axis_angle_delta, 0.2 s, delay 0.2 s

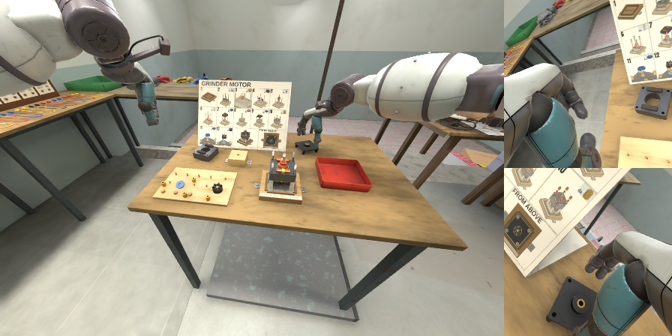R 962 -197 63, 0 1 -100, 93 36 1, 99, tips 21 -2 153, 34 118 155, 9 118 155. L 724 331 220, 0 0 -100, -88 -48 0, 13, tips 24 -34 133, 26 -82 136, 9 -54 92. Base. Head 4 38. Camera 265 6 419, 79 6 -61, 7 -100 0

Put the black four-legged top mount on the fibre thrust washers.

right position: 0.1 -0.1 -1.3; rotation: -0.75 0.66 0.00 0.7; gripper: 9.9; thumb: 0.0 0.0 0.0; index: 0.0 0.0 0.0; middle: 0.0 0.0 0.0
left position: 0.0 -0.1 0.0; rotation: 0.36 -0.26 0.90 0.1; gripper: 1.3; thumb: 0.0 0.0 0.0; middle: 0.0 0.0 0.0
base: 0.0 0.0 0.0
